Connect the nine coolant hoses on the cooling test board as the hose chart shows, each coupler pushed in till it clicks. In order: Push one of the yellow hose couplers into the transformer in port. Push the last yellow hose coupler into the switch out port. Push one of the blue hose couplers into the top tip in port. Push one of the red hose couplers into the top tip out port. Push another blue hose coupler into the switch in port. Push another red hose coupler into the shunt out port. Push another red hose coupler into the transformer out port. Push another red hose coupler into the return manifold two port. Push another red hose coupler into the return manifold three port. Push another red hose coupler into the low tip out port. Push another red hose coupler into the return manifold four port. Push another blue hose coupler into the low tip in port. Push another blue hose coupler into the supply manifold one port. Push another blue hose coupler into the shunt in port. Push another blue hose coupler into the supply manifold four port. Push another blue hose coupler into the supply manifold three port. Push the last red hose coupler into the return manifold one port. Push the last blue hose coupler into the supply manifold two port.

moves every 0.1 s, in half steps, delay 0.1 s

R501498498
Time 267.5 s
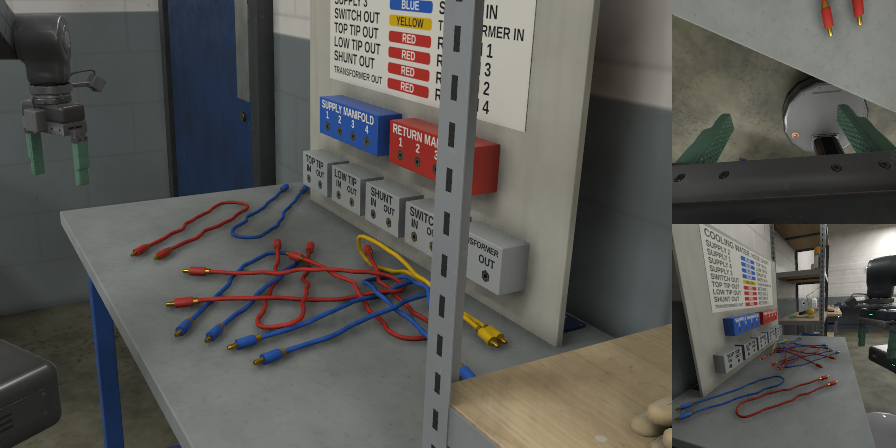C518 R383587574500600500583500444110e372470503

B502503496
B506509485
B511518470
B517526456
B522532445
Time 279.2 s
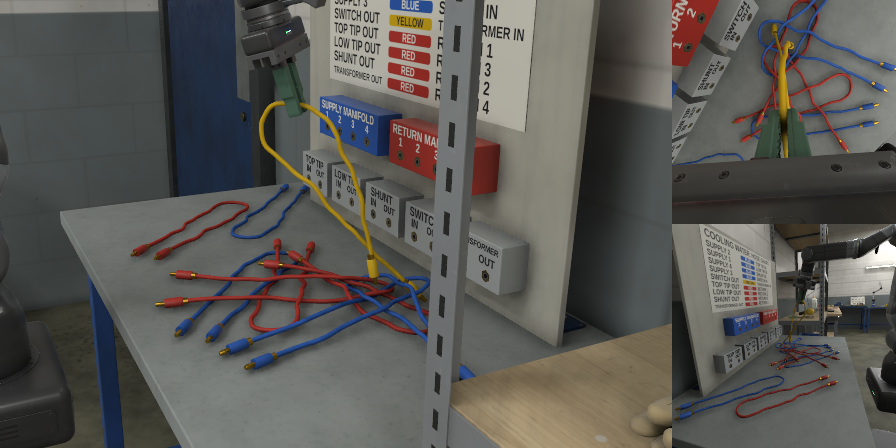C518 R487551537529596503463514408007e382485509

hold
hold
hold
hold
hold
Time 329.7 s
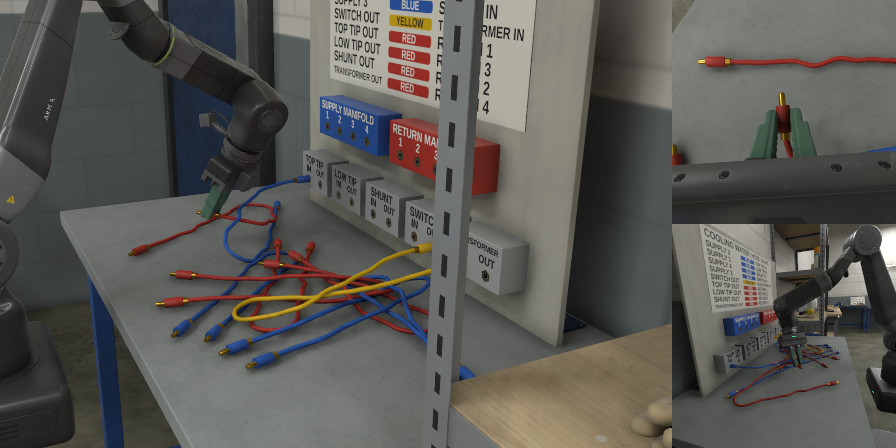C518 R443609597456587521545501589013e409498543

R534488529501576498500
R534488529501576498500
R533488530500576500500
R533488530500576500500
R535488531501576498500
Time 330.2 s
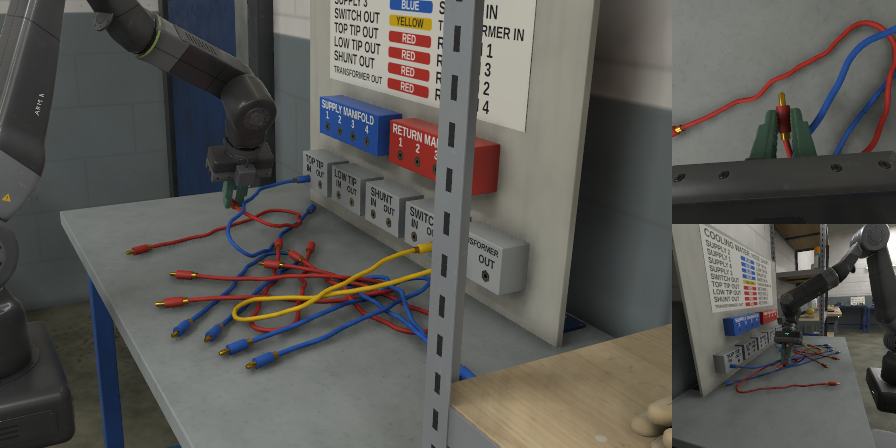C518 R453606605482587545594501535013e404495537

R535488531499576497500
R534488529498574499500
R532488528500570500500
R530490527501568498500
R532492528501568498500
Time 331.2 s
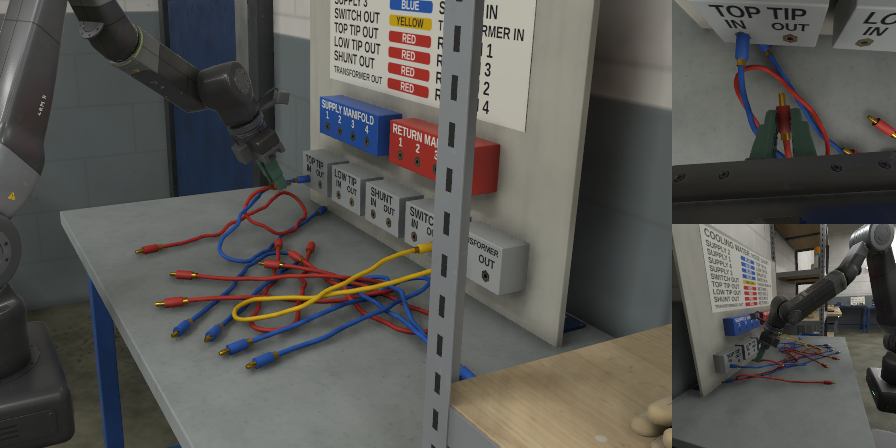C518 R475602624540588526554500416013e400500552

R528508511
hold
hold
hold
hold
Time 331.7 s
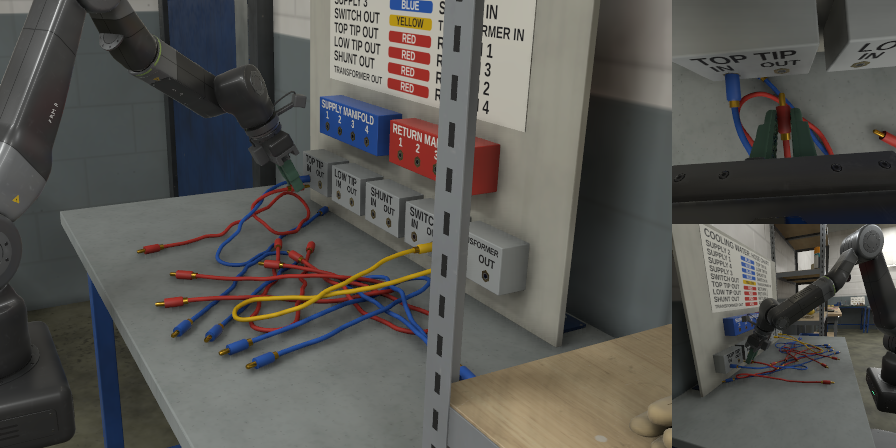C518 R481605627543588523547500412013e404504557

R510498502499504502500
R520496508499506504500
R524496510499504504500
R522498509
R523498511
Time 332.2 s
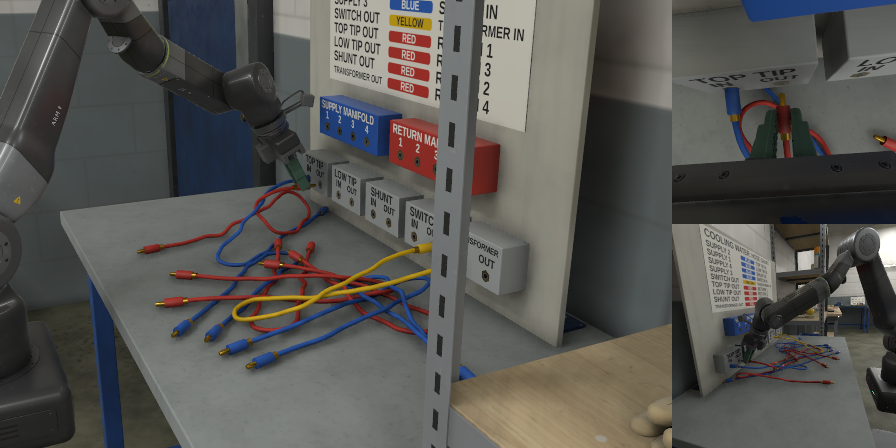C518 R485604629541589521544500410013e406506559

R527498513501500498500
R529498514501500496500
R529498514504500495500
R516498509504500495500
R498496499501500498500
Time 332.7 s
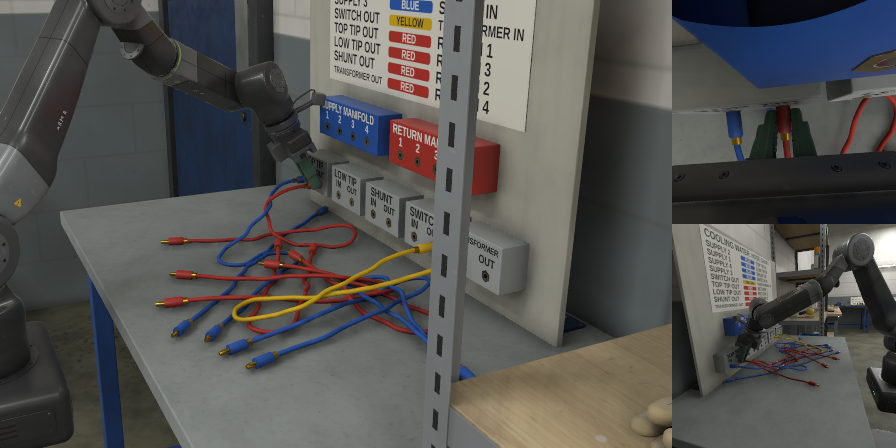C518 R490604631541589520544500410014e410509562

R495496496
hold
hold
R499496497500500500511
hold
hold
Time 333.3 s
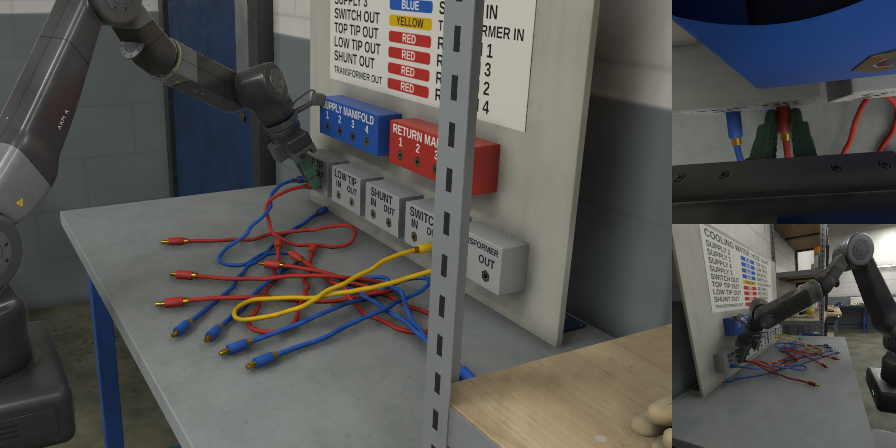C518 R490605631541589520544500410014e409508561

hold
R496496494500502500500
R485480488499506502500
R475464477499516504500
R461468457499540508500
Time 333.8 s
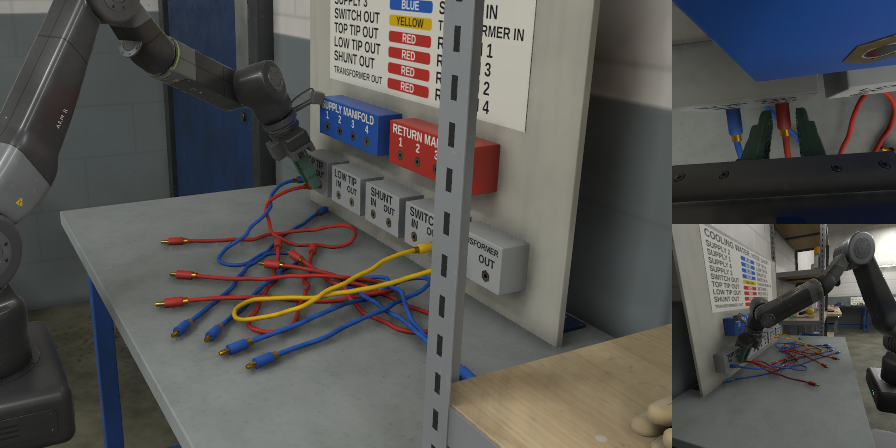C518 R488603630541589519542500409025e408507560

R453482440497562512500
R450496435497572514500
R453506434499576514500
R456512433503576514500
R456514433503576514500
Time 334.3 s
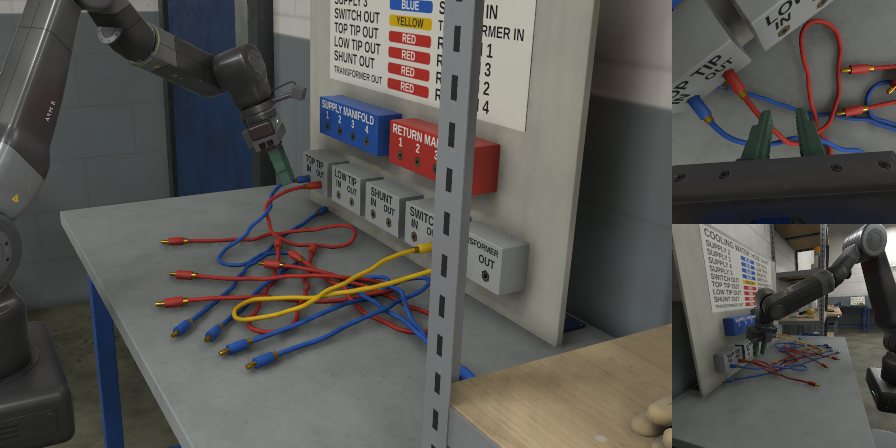C518 R476599616536593496488500401025e402502556

R455514435505578515500
R455514435507578514500
R455514435510576513500
R455514435512576509500
R455512435512576507500
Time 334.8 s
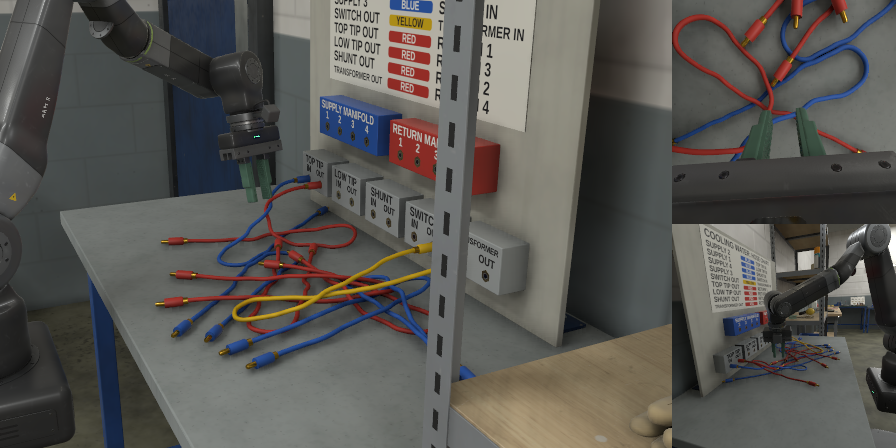C518 R464603598515597483424501435025e401499550

R457514435512576507500
R459520436513574505500
R461524441512568503500
R470528456511550500500
R482532474506530500500
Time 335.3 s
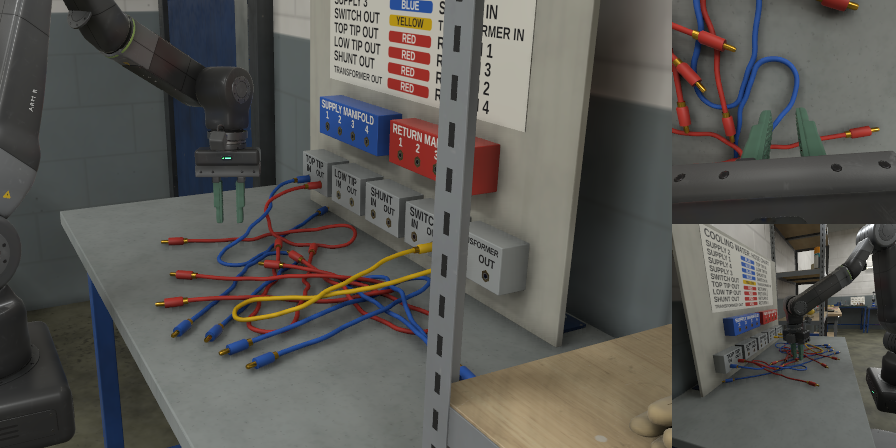C518 R453609581500600490400500501025e397493539

R492522488
R497506497500502500500
hold
hold
R500520496
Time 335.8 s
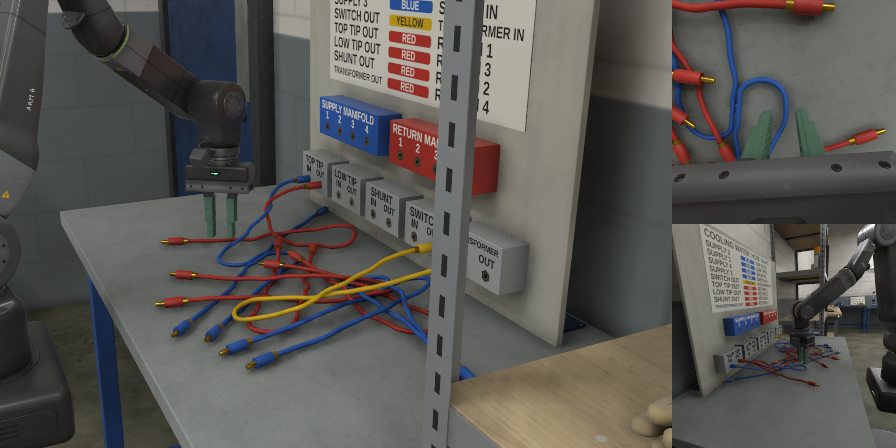C518 R450613578499600493401500515025e397493538

R499542493
R500546496
R499538497
R499522497
hold
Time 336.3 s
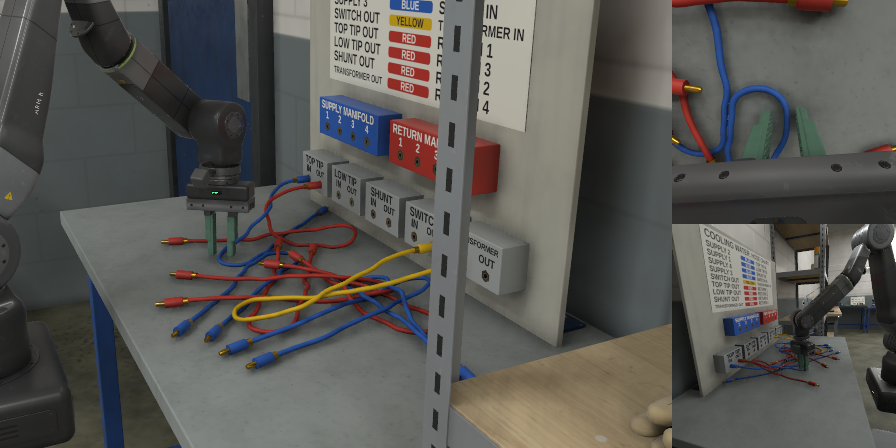C518 R450623577499600493401500514025e401496543

hold
hold
R498498499500500500497
R498498499500500500496
hold
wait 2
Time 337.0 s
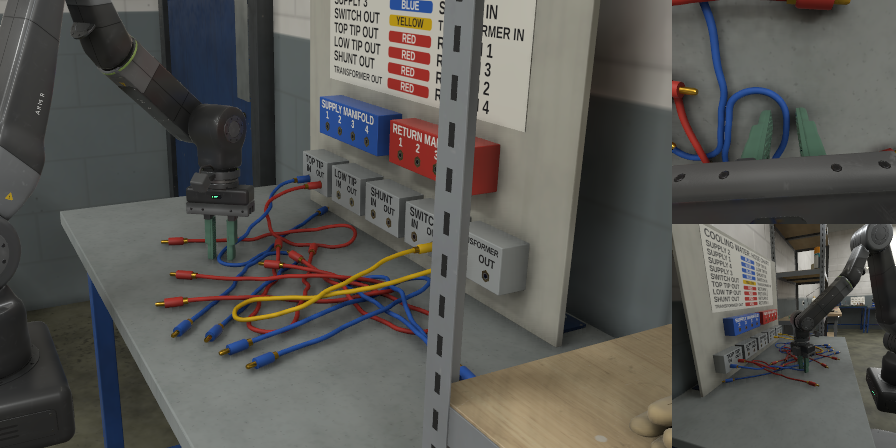C518 R450623577499600493401500514021e401496543

R499498497500500500497
hold
R501500498500500500497
hold
R498498499500500500497
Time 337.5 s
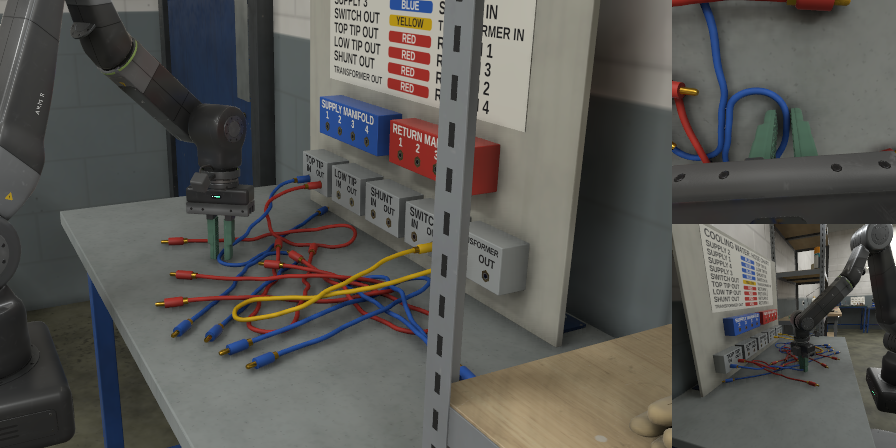C518 R450623577499600493401500514015e402496543

R498498499
R499500497500500500497
hold
hold
R499484504
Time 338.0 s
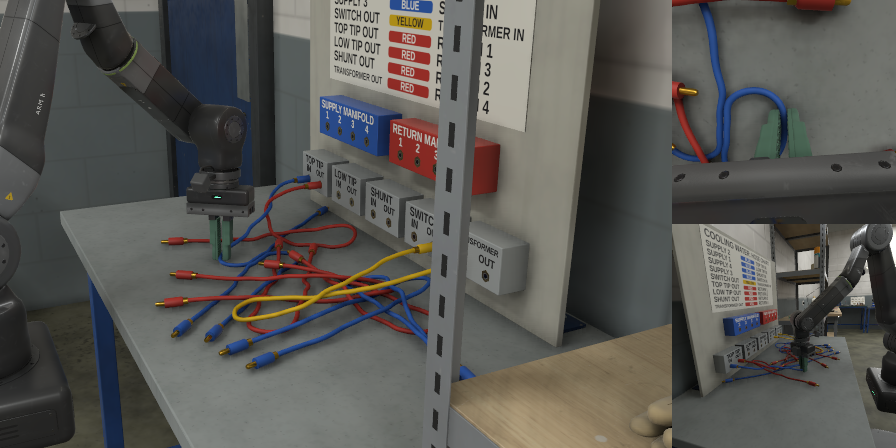C518 R450624577499600493401500514008e402496543

R500462511
R502440518501494498500
R503424525501486498500
R502418533502476501500
R502418539502464501500
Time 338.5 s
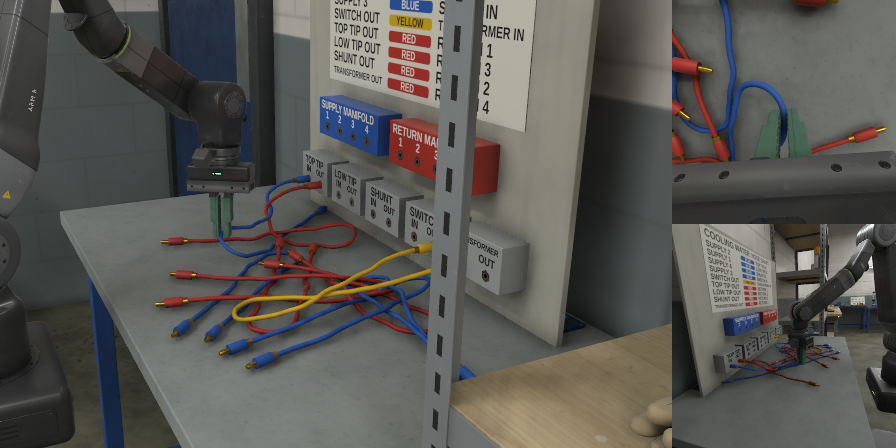C518 R450612581500600493400501509008e397493539

R501422546500452500500
R503424551500442500500
R505428553500432500500
R504430555500426500497
R504436555500424500500
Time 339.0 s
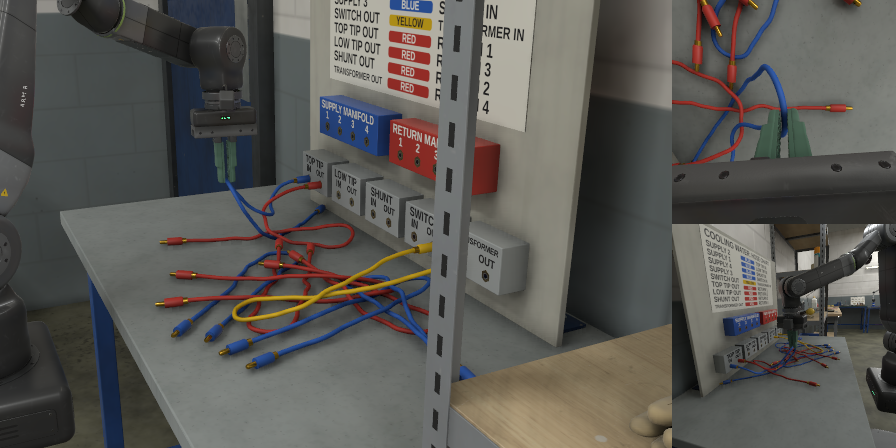C518 R451590594503600494408500461007e392491537

R503446553502424501500
R506462545502424501500
R507484535500424500500
R513516522500426500500
R514550508500430500500
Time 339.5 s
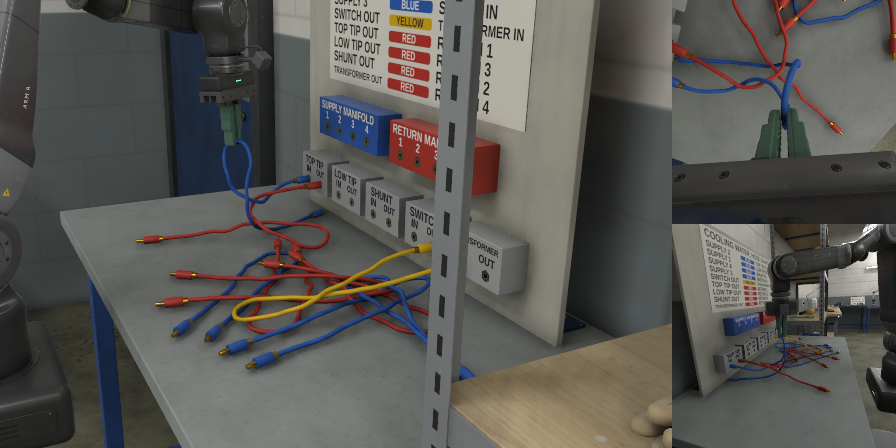C518 R453578607506600497458500409006e393493541

R514572493502438501500
R511582483502448501500
R505582472500460500500
R498580462500468500500
R488574454501474498500
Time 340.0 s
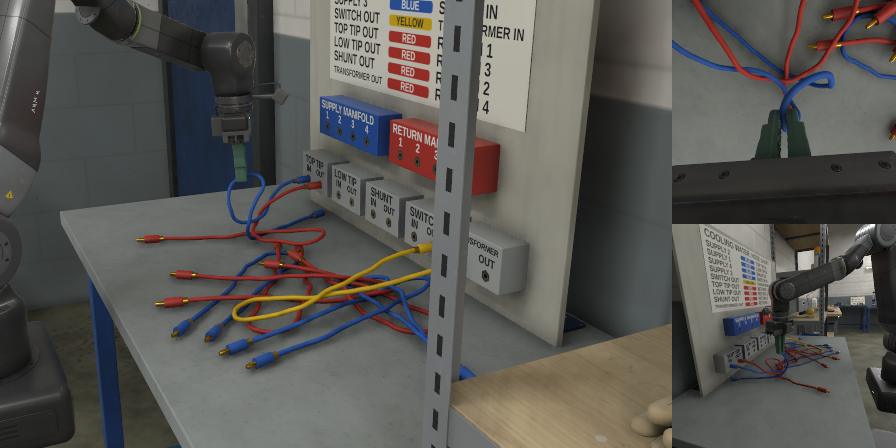C518 R456597605506600501511500401006e397496545

R480568447501482498500
R472560440500490500500
R468556435
R468548440502498501500
R473538448
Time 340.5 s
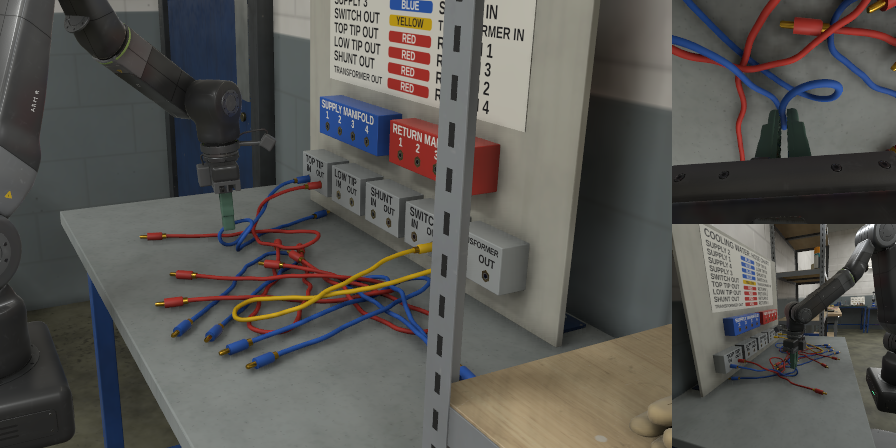C518 R450616591507600502526500404006e397495543

R482526465
R490514483
hold
hold
hold
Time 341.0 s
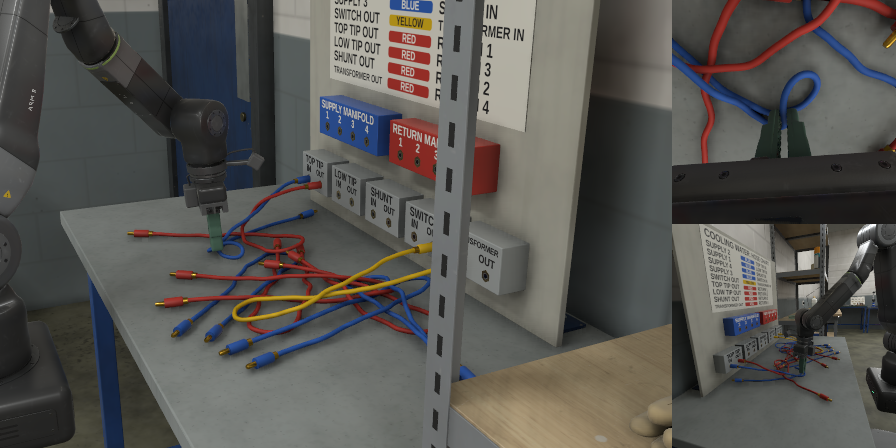C518 R447621584507600504527502404007e396494541

hold
hold
R496500499497520501500
R497498501497540501500
R498498506497556501500
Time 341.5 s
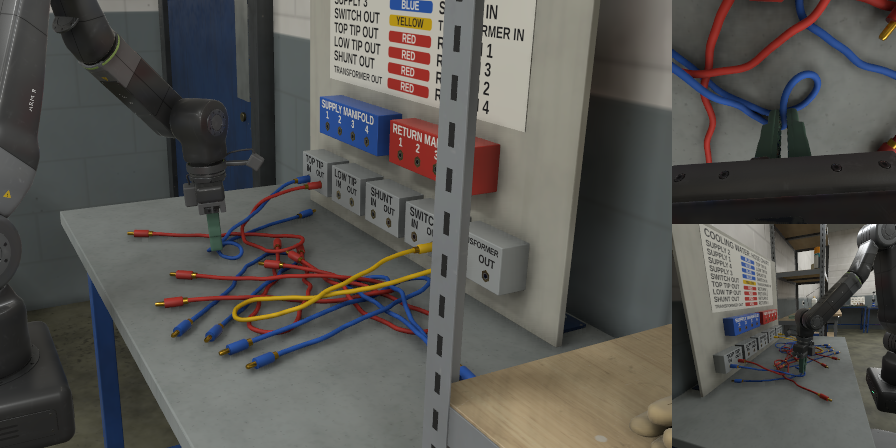C518 R447621584507600502517501401006e396494541

R496496509499568502500
R498494510499572502500
R500494511499574502500
R501494513500574500500
R500492515500574500500
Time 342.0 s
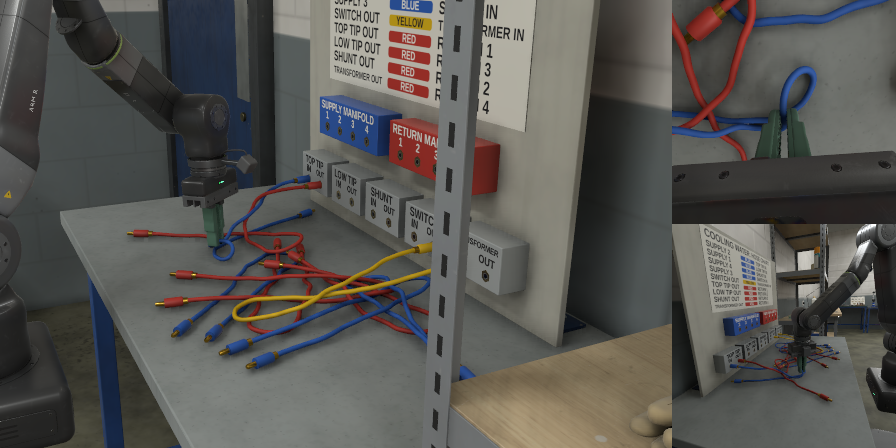C518 R446620586506600497454500411006e396495543

R499492513500574500500
R501492513500570500500
R502494512502560501500
R501494509503546499500
R500496504501526498500
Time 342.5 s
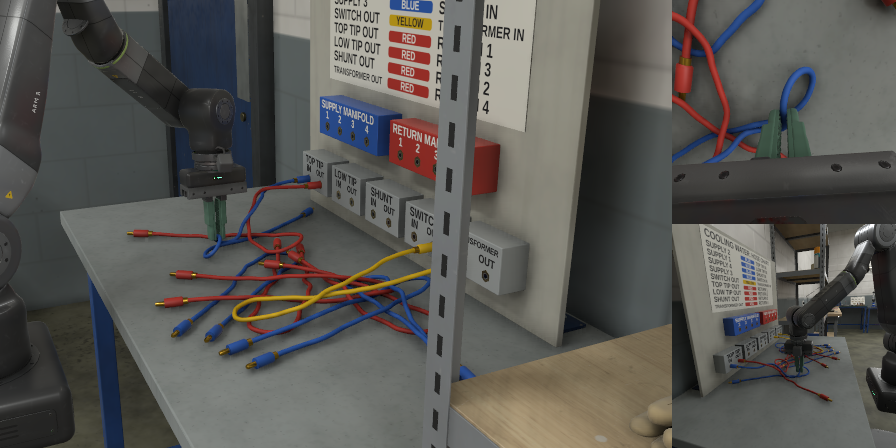C518 R446618589503600494411500454006e397496545

R501498503500510500500
hold
hold
hold
hold
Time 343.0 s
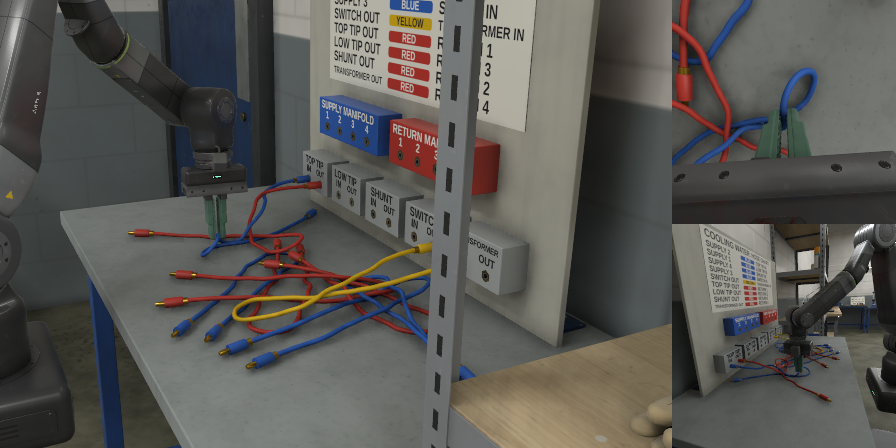C518 R446618590502600494408500461006e397496546

hold
hold
hold
hold
R499496502
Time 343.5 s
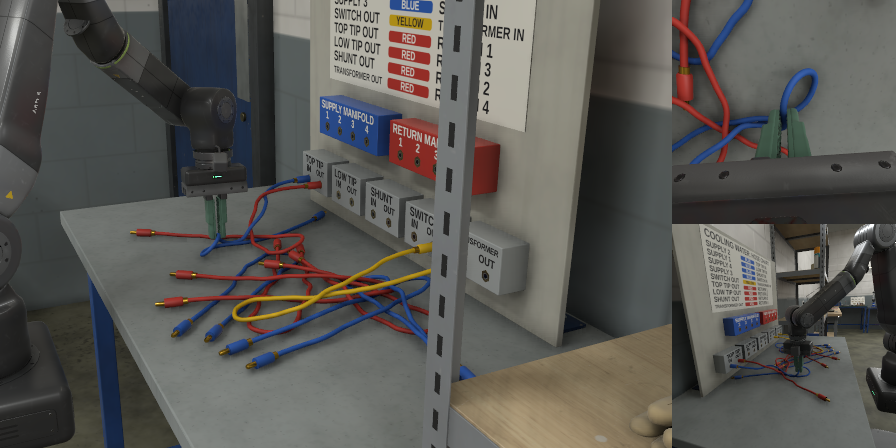C518 R446618590502600494408500461006e397496546

R496484516501506498500
R489468532501512498500
R483460549500514500500
R477458562500514500500
R475466569500514500500
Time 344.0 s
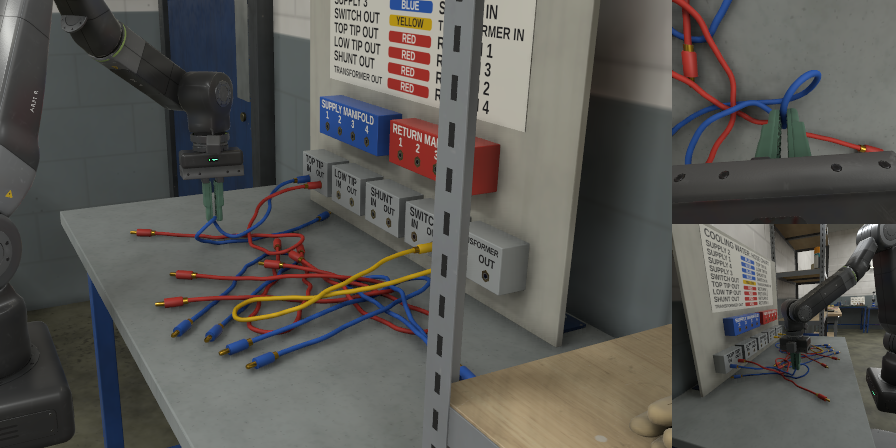C518 R444611598502600493405500470006e395496546

R470474570502514501500
R467484571502512501500
R467490573500508500500
R466496575500508500500
R465500572502508501500
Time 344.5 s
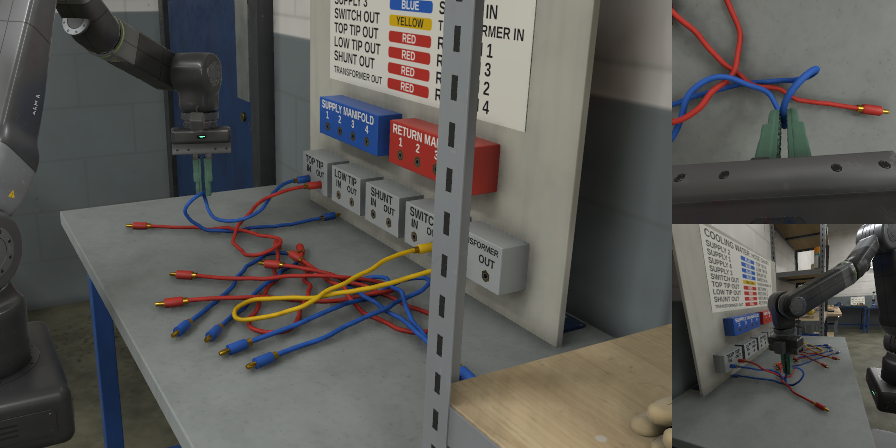C518 R435606619502600493402500480006e392499555

R467504573502506501500
R470508574503504499500
R477518573502504501500
R483526571502504501500
R490536569
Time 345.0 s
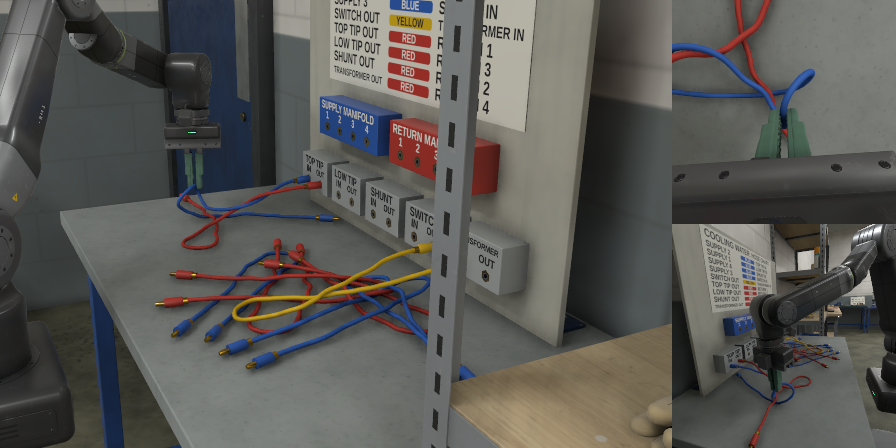C518 R428609640501600493401500486006e390507568

R496540565
R500538554
R501532541
R500518522
R500506506
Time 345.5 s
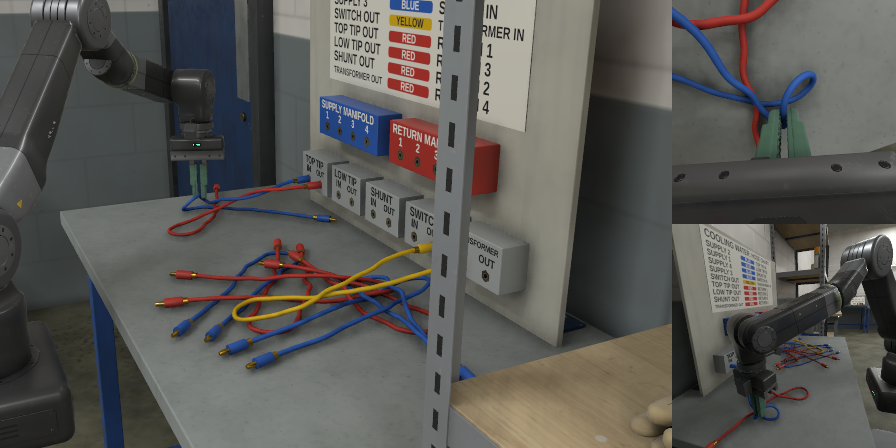C518 R427619655501600493401500486006e391520582

hold
hold
R499500497500500500500
hold
R501498498
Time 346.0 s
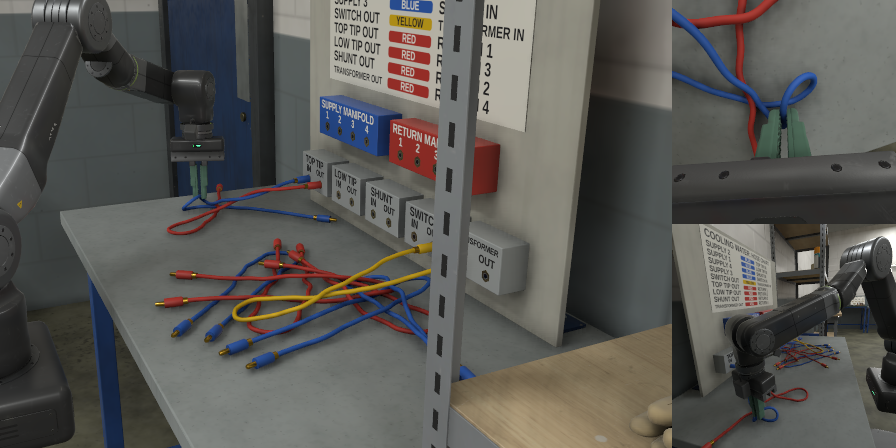C518 R427619656501600493401500486006e391521583

hold
hold
hold
R499500497502500501528
hold
hold
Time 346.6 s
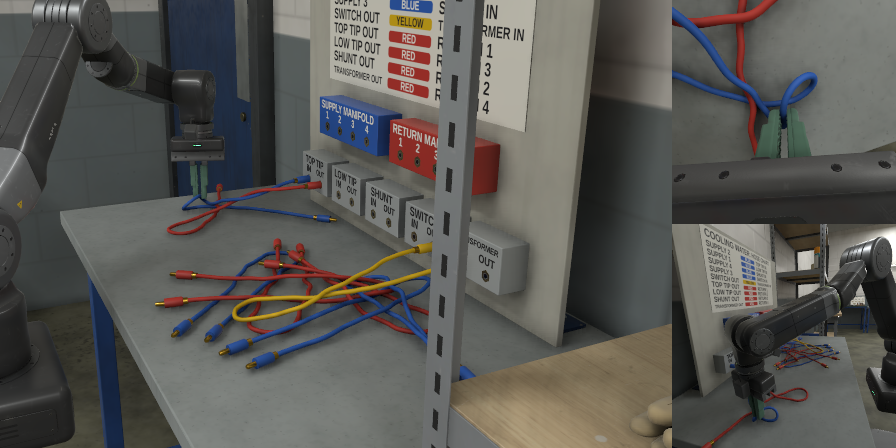C518 R427619656501600493401500487006e391522583

hold
hold
hold
R501496496
R509488488
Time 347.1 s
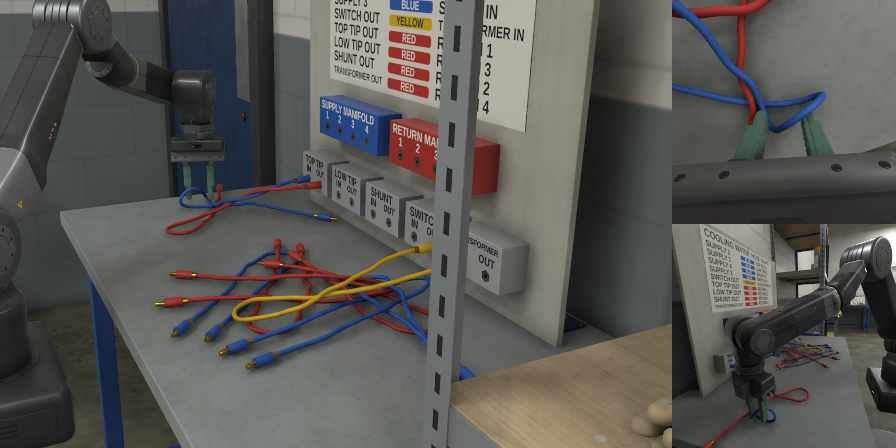C518 R427619656501600493401500487034e391521583

R518478481
R516452487
R508426497
R502412501
R499414502
